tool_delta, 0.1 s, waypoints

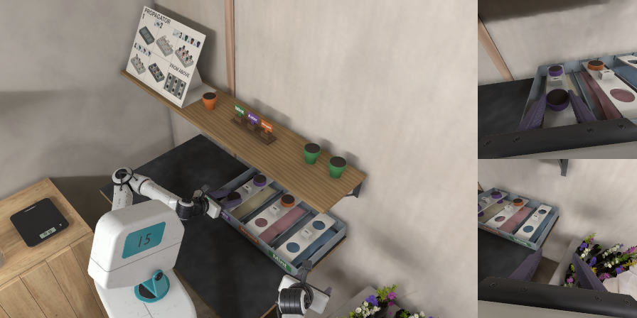R 224 1095 657, 38 71 60, 85 0 -53, 77. L -31 1194 1113, 66 43 62, 69 0 -72, 56. Base. Camera 2153, 0 66 75, 100 1 0

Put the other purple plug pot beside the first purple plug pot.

R500500501 L496500502500500500495 B500500500
